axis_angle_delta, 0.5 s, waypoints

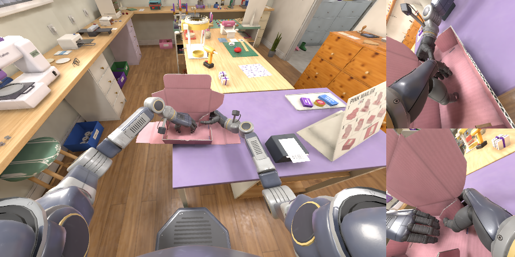R 596 -68 848, 4 96 -29, 100 -4 0, 35, tips 15 24 124, 21 74 125, 4 74 124, -12 72 122, -28 74 109. L 534 29 818, 14 -1 -99, -3 100 -1, 53, tips 14 -16 124, 20 -83 125, 4 -84 125, -13 -85 122, -28 -87 109. Base. Head -2 51. Camera 106 -3 1376, 62 -2 -78, -3 -100 0

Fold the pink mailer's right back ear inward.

right position: -0.8 -2.5 -0.1; rotation: -1.00 0.03 -0.01 3.1; gripper: 6.0; thumb: 0.0 -1.4 0.1; index: 0.0 1.3 0.1; middle: -0.1 1.2 0.1; ring: -0.1 1.2 0.0; little: 0.1 1.1 0.0
left position: 0.0 0.3 -1.2; rotation: 0.63 0.75 -0.20 0.6; gripper: 5.8; thumb: 0.1 0.5 0.1; index: 0.0 0.0 0.1; middle: 0.0 0.0 0.0; ring: 0.0 0.0 0.0; little: 0.0 0.0 0.0
base: 0.0 0.0 0.0
